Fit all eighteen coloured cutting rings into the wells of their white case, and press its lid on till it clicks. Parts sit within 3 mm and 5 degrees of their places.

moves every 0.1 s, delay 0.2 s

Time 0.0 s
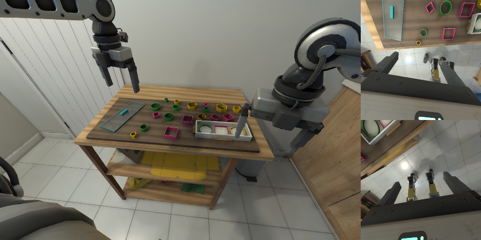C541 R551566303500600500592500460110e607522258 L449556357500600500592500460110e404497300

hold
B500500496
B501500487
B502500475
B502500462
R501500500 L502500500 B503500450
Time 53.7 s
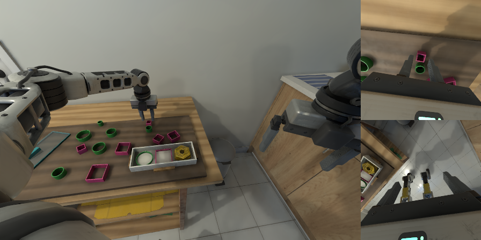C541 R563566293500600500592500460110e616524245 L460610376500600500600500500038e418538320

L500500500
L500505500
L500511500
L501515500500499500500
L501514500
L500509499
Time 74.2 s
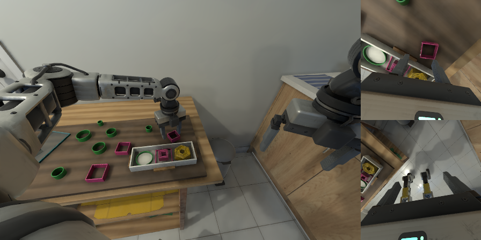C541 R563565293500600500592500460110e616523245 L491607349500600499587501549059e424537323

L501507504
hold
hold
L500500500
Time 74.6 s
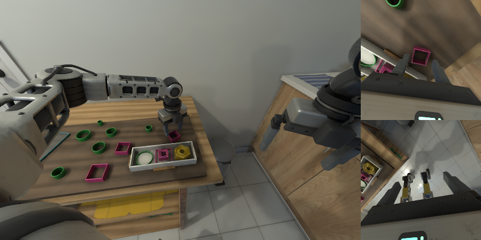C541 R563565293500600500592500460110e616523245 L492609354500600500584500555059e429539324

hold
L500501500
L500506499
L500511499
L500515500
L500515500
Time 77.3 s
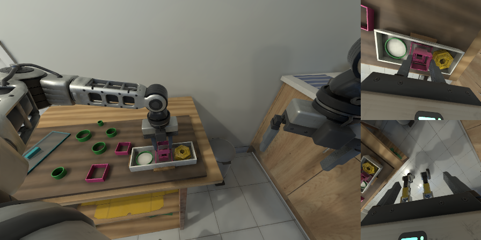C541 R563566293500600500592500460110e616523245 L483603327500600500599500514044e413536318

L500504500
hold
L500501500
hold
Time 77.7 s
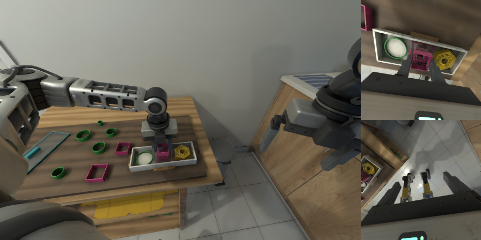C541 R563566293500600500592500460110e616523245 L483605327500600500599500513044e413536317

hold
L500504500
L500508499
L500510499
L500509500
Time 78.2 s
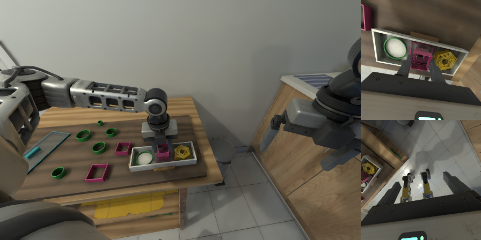C541 R563566293500600500592500460110e616523245 L483606327500600500599500513044e413537317

L500510500
L500511500
L500511500
L500510500
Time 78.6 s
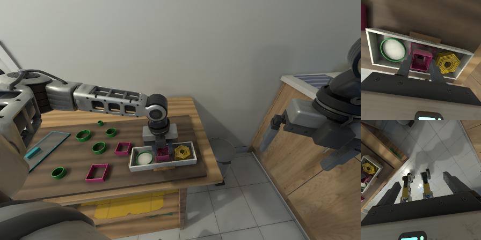C541 R563566293500600500592500460110e616523245 L483611326500600500599500513044e414539317

L500507500
L500504500500500500510
L500501500500500500508
hold
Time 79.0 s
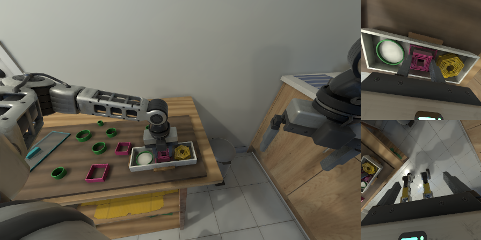C541 R563566293500600500592500460110e616523245 L483614327500600500599500513048e414540318

hold
L500500500
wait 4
L500488500e498492500
L497477501e496486499
L482479505500501500500e484488491
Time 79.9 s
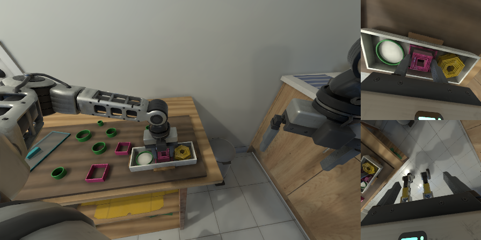C541 R563566293500600500592500460110e616523245 L483614326500600500599500513052e414540318

L465489508500502500507
L456496510500503500500
L453499510500504500500
L452500511499504500500
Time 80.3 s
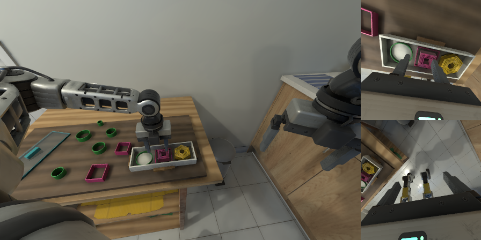C541 R563566293500600500592500460110e616523245 L476607328500600500599500512059e407536313

L452500511500504500500
L454501510500504501500
L457502509500504501500
L465503508
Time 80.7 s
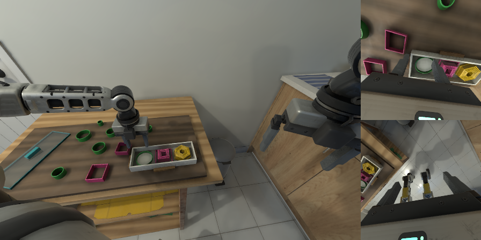C541 R563566293500600500592500460110e616523245 L456606333501600500600499506059e393535301

L475504506500501500500
L487506504500501500500
L496507501
hold
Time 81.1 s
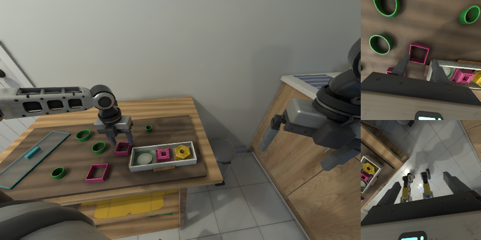C541 R563566293500600500592500460110e616523245 L441608336500600500600500502059e387534292

hold
hold
L500505500500500500503
L499511500
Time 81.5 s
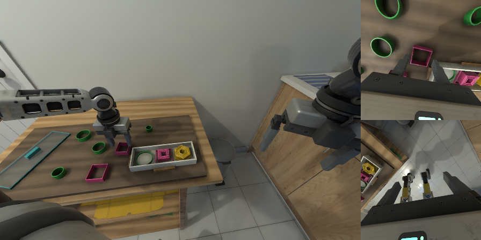C541 R563566293500600500592500460110e616523245 L440610337500600500600500502059e387534292

L499515500
L500515500
L500510500
hold
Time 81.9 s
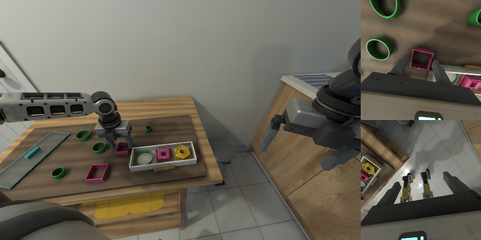C541 R563566293500600500592500460110e616523245 L439614337500600500600500502062e387535293

hold
L500500500501500500485
hold
hold
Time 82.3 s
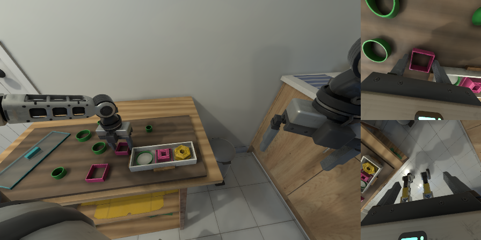C541 R563566293500600500592500460110e616523245 L439616337500600500600500502062e387535293

hold
L500498500
L500486500499500500495
L503474499
L515470497500499500500
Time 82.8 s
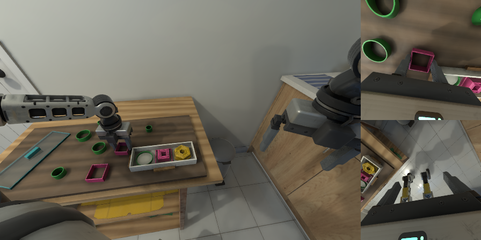C541 R563566293500600500592500460110e616523245 L439616337500600500600500502051e387535293

L529473494500498500500
L541484491500497501500e516499524
L548494489500496500500e523499530
L551499489500496500500e528500533
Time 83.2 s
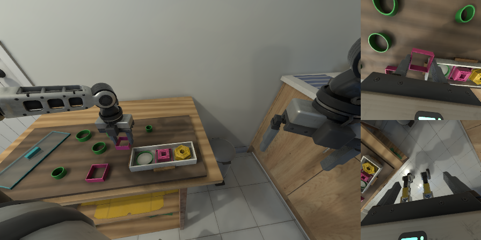C541 R563566293500600500592500460110e616523245 L445604335500600500600500503050e388534294

L551500489500496500500e532502533
L549500489500496500500e535504531
L546500490500496499500e535503527
L537501492
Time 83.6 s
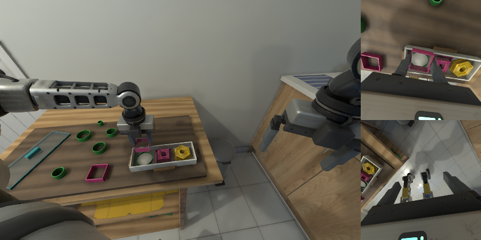C541 R563566293500600500592500460110e616523245 L466603331499600500600501509050e400534308

L526501494500498499500
L514502497
L505504499
L500505500
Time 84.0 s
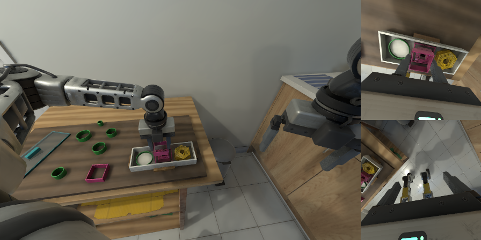C541 R563566293500600500592500460110e616523245 L482603327500600500599500513050e412536317

L499504500
hold
L500501500
hold
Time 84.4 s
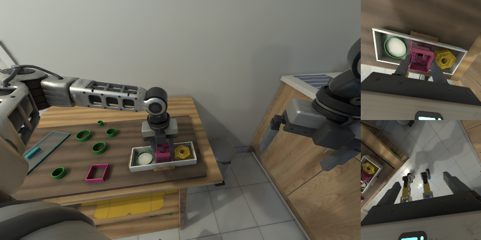C541 R563566293500600500592500460110e616523245 L484605327500600500599500514050e413536317

hold
L499504500
L499508500
L499510500
L500509501
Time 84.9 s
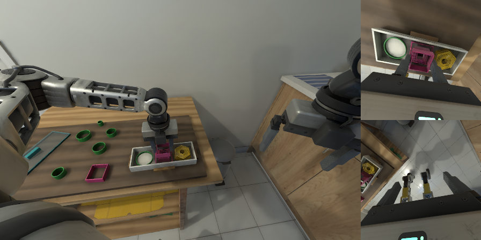C541 R563566293500600500592500460110e616523245 L483606327500600500599500513050e413537317

L500510500
L500511500
L500511500
L500510500
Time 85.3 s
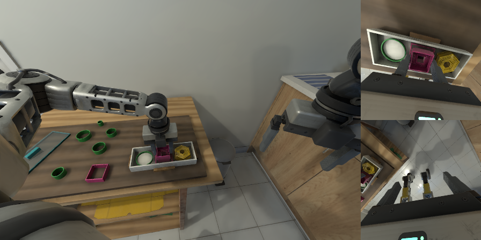C541 R563566293500600500592500460110e616523245 L483610327500600500599500514050e413539317

L500507500
L500504500500500500510
L500502500500500500508
L500501500
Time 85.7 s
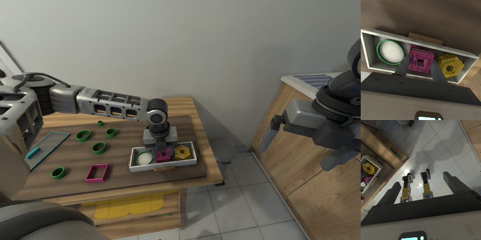C541 R563566293500600500592500460110e616523245 L483614327500600500599500514050e414540318

hold
hold
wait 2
L500487500
L497476499
